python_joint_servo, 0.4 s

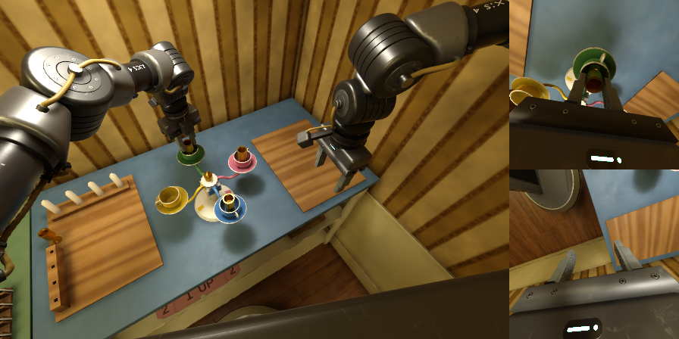R joints 113 35 -114 132 -70 6 -100, 411 -235 1080, 0 0 -100, 97 24 0, 70. L joints 92 -5 -131 41 -62 32 0, 668 118 970, 0 0 -100, 61 -80 0, 31. Torso joints 843. Base. Camera 124 -12 1530, 59 -9 -80, -16 -99 0
right.servo_j([1.967, 0.615, -1.996, 2.301, -1.218, 0.113, -1.742])
right.gripper.move(0.070)
left.servo_j([1.606, -0.079, -2.279, 0.708, -1.085, 0.550, -0.007])
left.gripper.move(0.031)
torso.move(0.843)
base.move(0.000, 0.000, 0.000)

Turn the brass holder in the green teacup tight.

right.servo_j([1.961, 0.614, -1.999, 2.303, -1.216, 0.105, -1.740])
left.servo_j([1.606, -0.076, -2.274, 0.712, -1.089, 0.541, -0.489])
left.gripper.move(0.021)
torso.move(0.846)
